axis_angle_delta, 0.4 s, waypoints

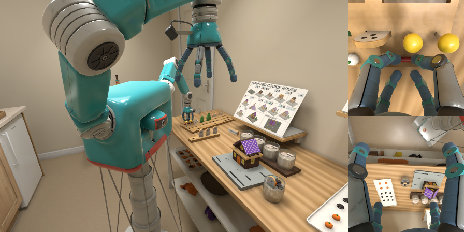R 372 -194 531, 0 0 -100, 0 100 0, 126, tips 0 -73 123, 72 0 123, 0 72 123, -72 0 123. L 52 699 48, 1 0 -100, 12 -99 0, 25, tips 0 19 123, 19 0 123, 0 -19 123, -19 0 123. Base. Camera 469 -663 598, -35 88 -33, 93 35 -5

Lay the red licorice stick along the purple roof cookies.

right position: 0.0 0.0 0.0; rotation: 0.67 0.70 -0.24 0.1
left position: 0.0 -0.1 -1.6; gripper: 2.6; thumb: 0.0 0.0 0.0; index: 0.0 0.0 0.0; middle: 0.0 0.0 0.0; ring: -0.1 0.0 0.0
base: -0.1 0.0 -0.1
